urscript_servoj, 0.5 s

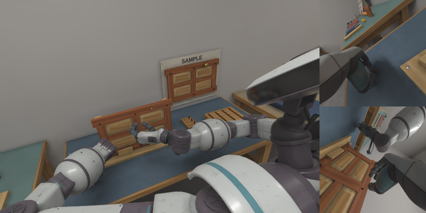R joints 89 18 -81 119 -17 -59 -14, 694 223 1066, 100 1 0, -1 100 0, 20, tips 21 38 153, 34 78 155, 10 79 155. L joints 100 68 -92 102 49 -95 125, 670 531 811, 0 0 -100, -8 -100 0, 0, tips 24 -44 133, 28 -68 136, 9 -55 82. Torso joints 429. Base. Camera -65 370 1610, 82 -28 -50, -37 -93 -9
servoj([1.5532, 0.3225, -1.4126, 2.0759, -0.3010, -1.0311, -0.2520]) # right
rq_move(213) # right
set_thumb([0.021, 0.038, 0.153]) # right
set_index([0.034, 0.078, 0.155]) # right
set_middle([0.010, 0.079, 0.155]) # right
servoj([1.7515, 1.1783, -1.6046, 1.7853, 0.8486, -1.6546, 2.1838]) # left
rq_move(255) # left
set_thumb([0.024, -0.044, 0.133]) # left
set_index([0.028, -0.068, 0.136]) # left
set_middle([0.009, -0.055, 0.082]) # left
set_torso([0.429])
set_base([0.000, 0.000, 0.0000])

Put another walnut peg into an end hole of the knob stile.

set_middle([0.009, 0.079, 0.155]) # right
servoj([1.7605, 1.1855, -1.5960, 1.7968, 0.8553, -1.6703, 2.1763]) # left
rq_move(254) # left
set_thumb([0.025, -0.046, 0.132]) # left
set_index([0.028, -0.064, 0.134]) # left
set_base([0.000, 0.000, -0.0003])
